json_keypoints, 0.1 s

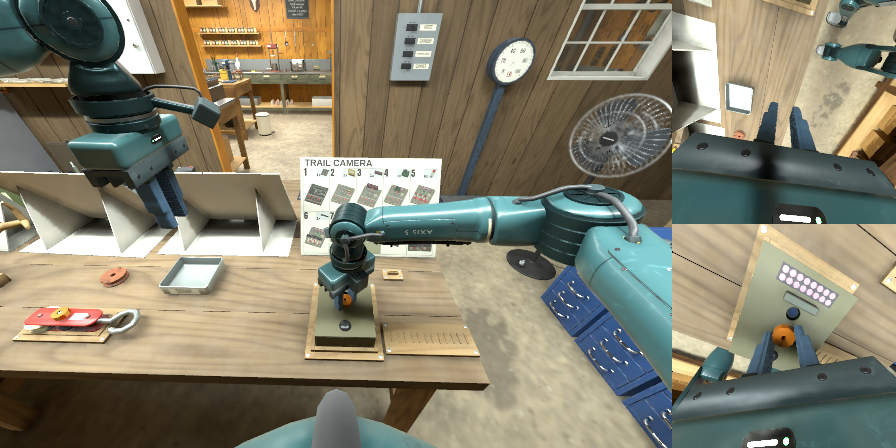R 436 -21 943, 0 1 -100, 62 -78 -1, 29. L 393 233 1204, 1 3 -100, -100 1 -1, 18. Base. Head 0 37. Camera 116 0 1397, 80 0 -61, 0 -100 0
{"right": {"points": [435.5, -21.7, 1062.9, 420.6, -1.4, 943.1, 451.1, -39.8, 942.8]}, "left": {"points": [391.5, 230.4, 1323.6, 374.1, 233.7, 1203.4, 412.4, 233.2, 1203.9]}, "base": [0.0, 0.0, 0.000], "head": [0.001, 0.650]}

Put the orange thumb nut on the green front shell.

{"right": {"points": [435.4, -21.2, 1060.2, 424.3, -6.1, 940.2, 447.4, -35.3, 940.1]}, "left": {"points": [391.4, 230.2, 1323.6, 374.0, 233.5, 1203.4, 412.3, 233.1, 1203.9]}, "base": [0.0, -0.1, 0.000], "head": [0.004, 0.649]}
